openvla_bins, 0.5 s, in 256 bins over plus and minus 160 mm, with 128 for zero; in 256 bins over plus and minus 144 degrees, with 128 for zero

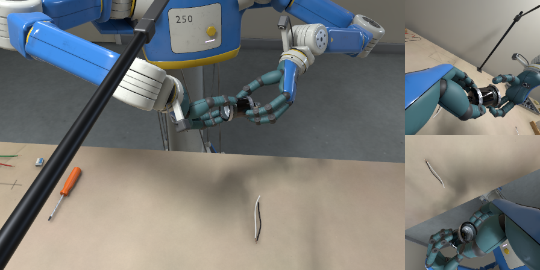R 43 -51 729, 90 -13 42, -34 41 85, 58, tips 16 10 124, 21 83 126, 4 84 126. L 96 -63 752, -90 44 6, -33 -75 58, 38, tips 16 -19 124, 21 -71 125, 4 -73 125. Base. Camera 742, 0 -71 -70

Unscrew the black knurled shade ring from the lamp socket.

128 127 128 145 126 136 156 128 128 128 128 128 128 128 128 128 128 128 128 126 128 127 62 128 128 128 128 128 128 128 128 128 128 128 128
